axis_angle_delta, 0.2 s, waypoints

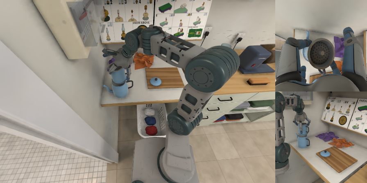R 510 339 246, 28 49 -83, 87 -49 0, 85, tips 0 -50 157, 98 0 156, 0 54 158, -98 0 156. Base. Camera 14 171 678, 60 5 -80, 8 -100 0

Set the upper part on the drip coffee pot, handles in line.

position: -0.3 0.4 -0.5; gripper: 7.1; thumb: 0.0 1.5 -0.3; index: 0.0 0.0 0.0; middle: 0.0 -2.5 -0.5; ring: 0.0 0.0 0.0
base: 0.0 0.0 0.0
